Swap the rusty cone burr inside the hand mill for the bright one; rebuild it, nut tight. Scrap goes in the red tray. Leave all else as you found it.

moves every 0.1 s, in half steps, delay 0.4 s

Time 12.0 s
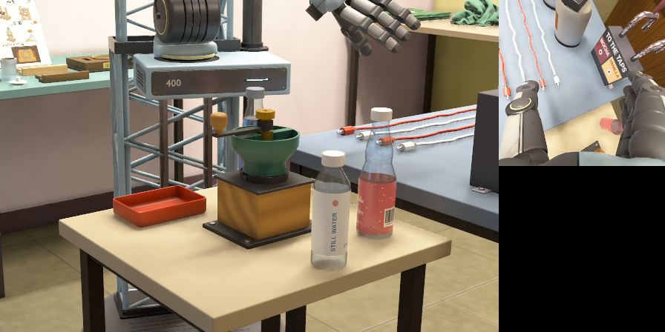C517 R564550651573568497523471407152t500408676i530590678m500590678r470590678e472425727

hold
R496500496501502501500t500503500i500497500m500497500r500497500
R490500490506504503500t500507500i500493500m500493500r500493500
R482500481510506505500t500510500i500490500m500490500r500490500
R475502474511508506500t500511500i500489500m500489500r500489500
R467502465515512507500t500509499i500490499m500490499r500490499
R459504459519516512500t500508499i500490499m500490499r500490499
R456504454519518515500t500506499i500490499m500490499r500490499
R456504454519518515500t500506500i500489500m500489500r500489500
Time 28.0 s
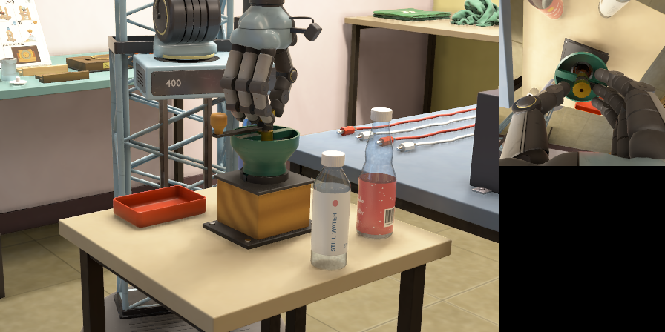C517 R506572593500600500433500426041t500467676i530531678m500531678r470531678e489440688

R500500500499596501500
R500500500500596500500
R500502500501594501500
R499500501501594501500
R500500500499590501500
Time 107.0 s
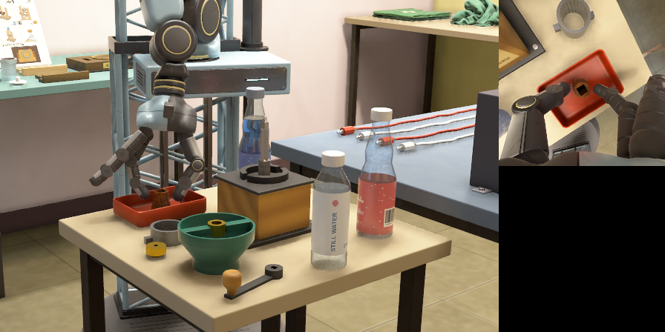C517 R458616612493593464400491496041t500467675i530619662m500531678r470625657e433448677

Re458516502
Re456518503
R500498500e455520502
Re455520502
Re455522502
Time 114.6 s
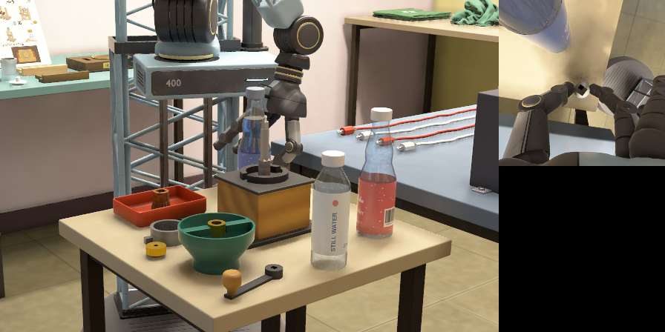C517 R509617661477596482429496570023t500475676i530622659m500522678r470619662e458458659

Ri500492505
hold
R500496500i500493504
R500476500i500493504r500505497
R500452500e478464540
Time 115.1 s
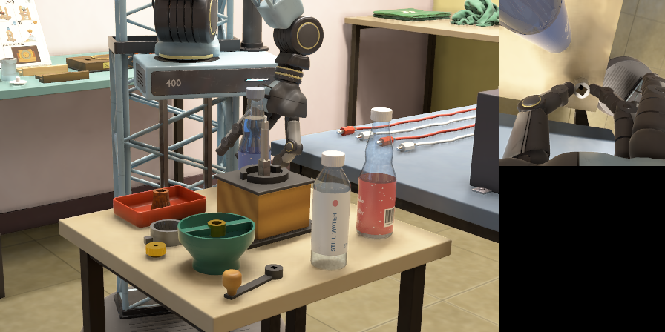C517 R509617661477596482429496570023t500476675i530609669m500521678r470605672e458458659

R499424501i500495502e466444568
R497406500e459432591
R499398501e460432601
R500400500i500497501e463440601
R503404492500496500500e465452591
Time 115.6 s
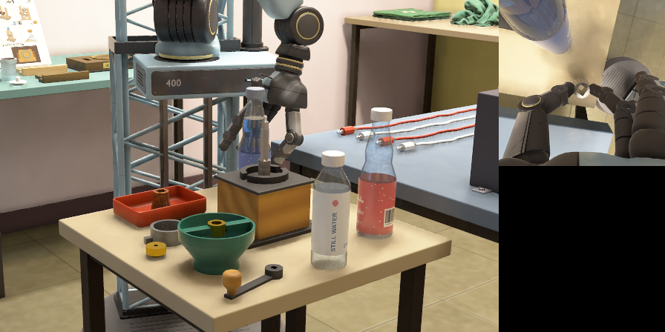C517 R509611661477596481429497570023t500476675i530600674m500521678r470606672e456454663

R509406486500492500500e464464578
R516410474500490500500e467478556
R527414455500486500500e471494527
R536420436500484500500e477508497
R540432423500484500500e485516473
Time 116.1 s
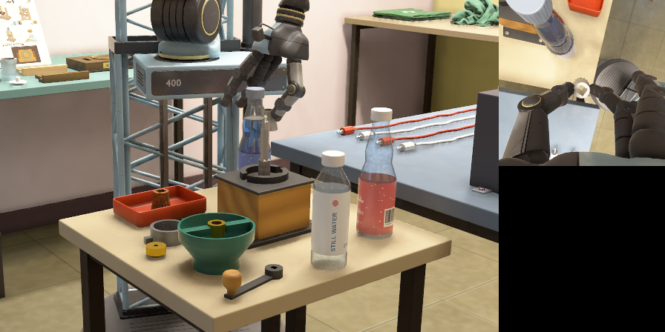C517 R510585661478596481427497568023t500476675i530595676m500521678r470608671e446438688

R539444413500484500500e491522459
R534452405500484500500e494526453
R521462400500484500500
R509470396499484499500
R492478392497484500500
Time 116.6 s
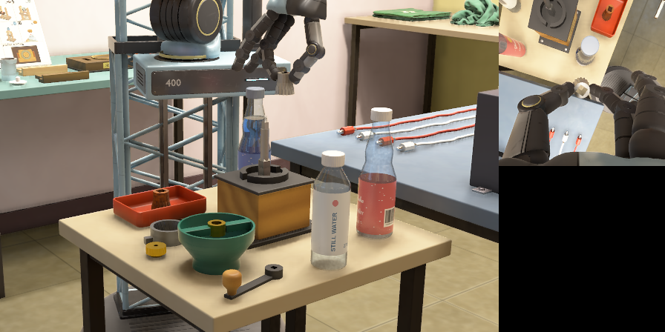C517 R518565646481596479419497558023t500476675i530595676m500521678r470608671e438437694

R476484393497484500500
R462492399497484500500
R450500404497484500500
R446508414497486500500
R447516426497488500500
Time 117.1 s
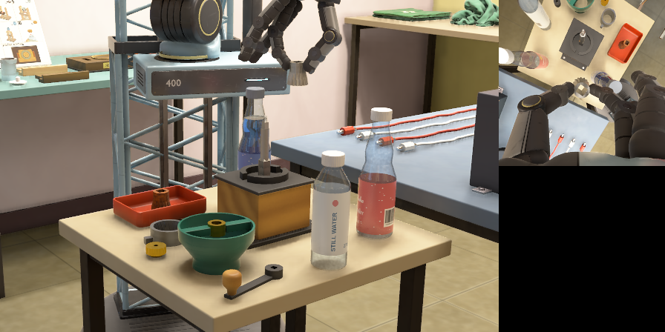C517 R521556619484596477411496546023t500476675i530595676m500521678r470608671e435445681

R458520446497490500500
R471524467
R485522484
R495516494
R499506499
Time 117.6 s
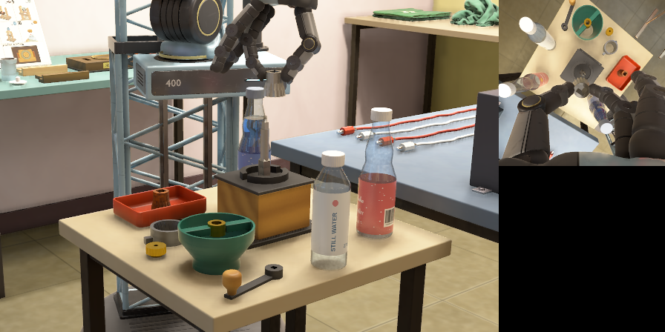C517 R509558597487596475406496534023t500476675i530595676m500521678r470608671e425453673

hold
R500500500
hold
hold
hold
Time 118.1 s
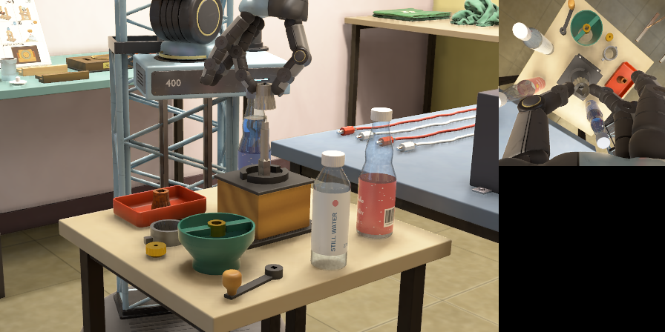C517 R506562593488596474405497532023t500476675i530595676m500521678r470608671e423456670

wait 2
R501504504
R501512507
R501518504499502501500
R501524501
R501528501500500500500
R500530500e493516484
R497532500
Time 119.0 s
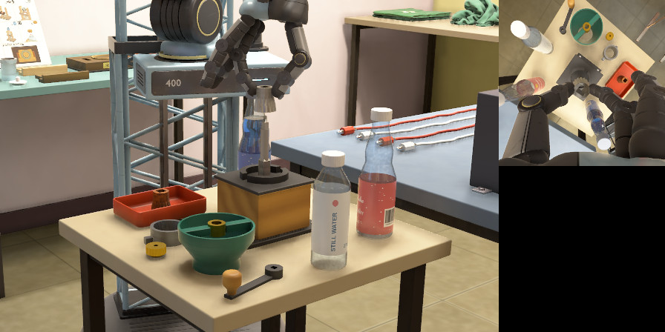C517 R506564594488596474406497533023t500476675i530595676m500521678r470608671e423456670

R500536500
R501538501
R501540501
R499542501
R499538501
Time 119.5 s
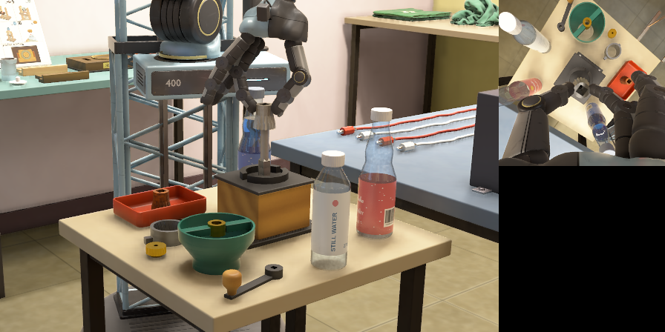C517 R506572594487596473406496533022t500476675i530595676m500521678r470608671e423459667

R499528501
R499516501
R499506501
hold
hold
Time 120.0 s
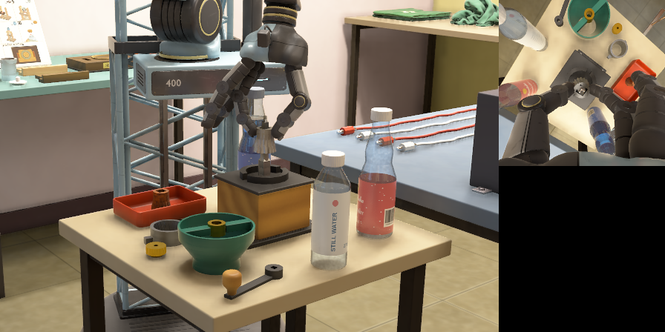C517 R506583594487595473406496533022t500476675i530595676m500521678r470608671e425463662

R499500501
R499504501
R499508501
R499508501
R499508501
R499510501
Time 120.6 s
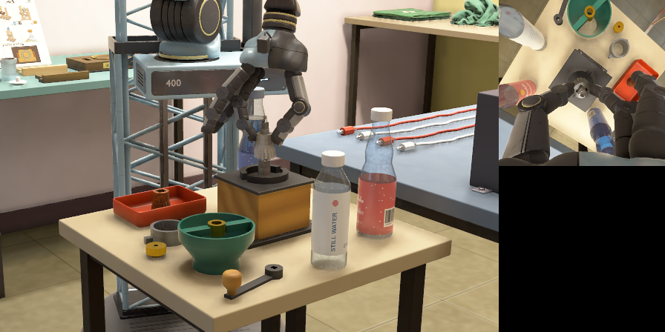C517 R506584594487595473406497533022t500476675i530595676m500521678r470608671e425464661

R499510501
R499510501
R499510501
R500510503
R500510503
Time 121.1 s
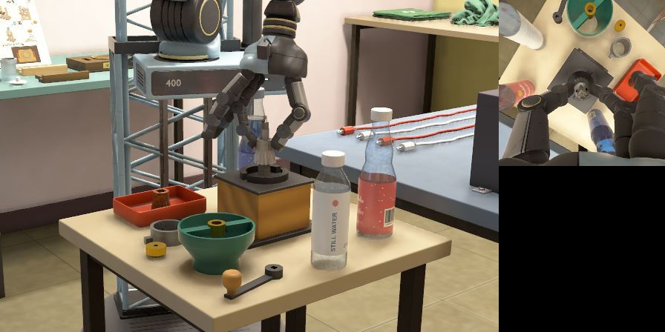C517 R506587594487596473406496533022t500476675i530595676m500521678r470608671e425465660

R500510503
R499510501
R499510501
R499510501
R499510501
